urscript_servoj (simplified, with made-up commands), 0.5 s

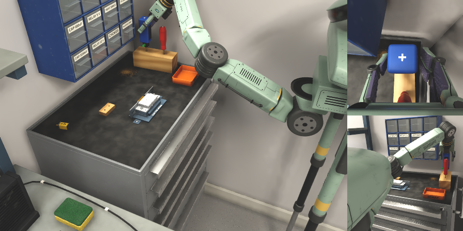R joints -4 111 72 57 114 91 -49, 919 -264 187, 64 0 -77, 0 -100 0, 63. Torso joints 618. Base. Camera 347 948 734, 27 -74 -61, -94 -34 0
servoj([-0.0708, 1.9331, 1.2589, 0.9865, 1.9901, 1.5939, -0.8627])
rq_move(122)
set_torso([0.618])
set_base([0.000, 0.000, 0.0000])

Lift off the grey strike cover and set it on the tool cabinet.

servoj([-0.1713, 2.0028, 1.1574, 1.1063, 1.8821, 1.7376, -0.8747])
rq_move(69)
set_base([0.000, 0.000, 0.0003])
